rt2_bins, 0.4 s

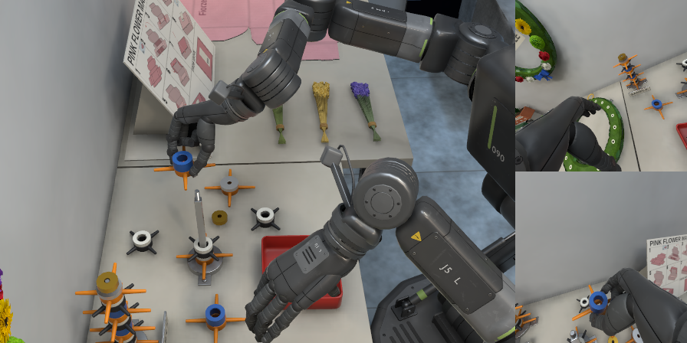R 652 -198 210, 44 25 -86, 50 -87 0, 19, tips 15 22 124, 15 67 126, 7 45 63, -10 42 56, -22 41 51. L 600 146 238, 0 0 -100, -100 0 0, 96, tips 15 12 123, 21 -106 124, 4 -106 125, -13 -107 122, -28 -104 102. Camera 811 560 973, -25 -65 -72, -93 37 -1

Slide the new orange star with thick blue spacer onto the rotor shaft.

0 124 169 136 128 128 113 244 128 128 128 128 128 128 128 128 128 128 128 128 128 128 128 128 129 128 128 128 128 0 128 128 128 128 128 128 128 128 128 128 128 128 128 128 128
